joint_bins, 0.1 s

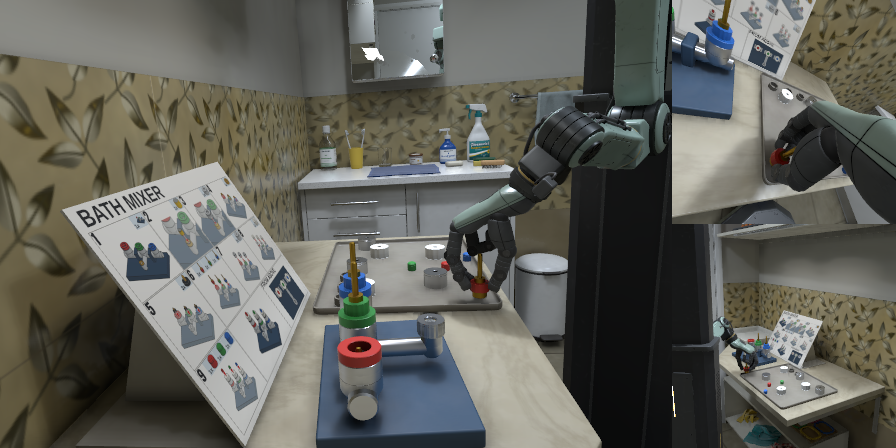R joints 7 -14 113 -36 -91 76, 388 -155 49, 0 0 -100, 7 -100 0, 24, tips 19 33 148, 31 76 150, 8 77 149, -13 50 70. Torso joints 753. Base. Camera 1104 140 337, -75 -62 -23, -63 78 -7

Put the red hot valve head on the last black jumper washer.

128 133 130 131 130 112 21 128 128 128 128 128 128 128 128 128 128 128 128 128 128 128 128
